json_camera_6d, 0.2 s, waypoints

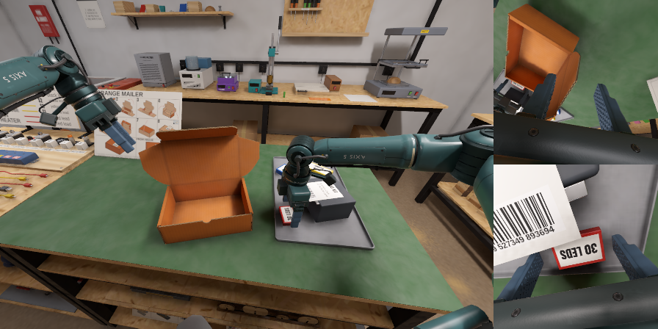R 132 138 561, 1 82 57, 6 57 -82, 89. L -321 -55 503, 41 73 54, -43 -37 83, 50. Base. Camera 469, 0 -82 -58
{"right": {"position": [0.132, 0.138, 0.561], "rotation": [0.998, -0.041, 0.048, 0.063, 0.571, -0.819], "gripper": 0.089}, "left": {"position": [-0.321, -0.055, 0.503], "rotation": [-0.805, 0.572, -0.158, -0.425, -0.371, 0.826], "gripper": 0.050}, "base": [0.000, 0.000, 0.000]}

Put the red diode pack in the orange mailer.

{"right": {"position": [0.132, 0.148, 0.568], "rotation": [0.998, -0.039, 0.050, 0.064, 0.574, -0.816], "gripper": 0.089}, "left": {"position": [-0.321, -0.055, 0.502], "rotation": [-0.805, 0.572, -0.157, -0.425, -0.371, 0.826], "gripper": 0.050}, "base": [0.000, 0.000, 0.000]}
